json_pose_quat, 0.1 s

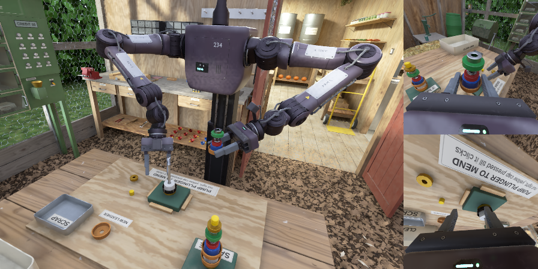R 494 -8 88, 43 31 -85, -58 81 0, 63. L 450 187 225, 67 -66 -34, -70 -71 0, 48. Base. Camera 948 387 540, -80 -40 -45, -47 88 5
{"right": {"position": [0.494, -0.008, 0.088], "rotation": [0.262, -0.293, 0.916, 0.083], "gripper": 0.063}, "left": {"position": [0.450, 0.187, 0.225], "rotation": [0.219, 0.757, -0.309, 0.532], "gripper": 0.048}, "base": [0.000, 0.000, 0.000]}

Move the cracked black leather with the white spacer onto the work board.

{"right": {"position": [0.489, 0.021, 0.096], "rotation": [0.329, -0.289, 0.893, 0.107]}, "left": {"position": [0.450, 0.187, 0.226], "gripper": 0.041}}
